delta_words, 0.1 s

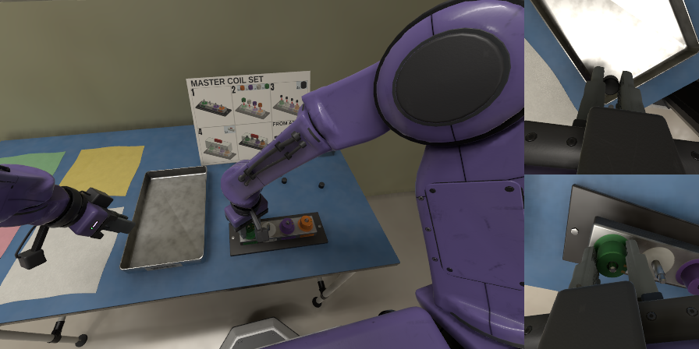R -37 548 265, 0 100 0, 81 1 58, 32. L -317 449 228, 17 95 26, 84 0 -54, 18. Base. Head -12 50. Camera 603, 0 77 64, 100 0 0

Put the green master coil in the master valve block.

R down 2 tipaway 0 close 32 L right 0 close 18
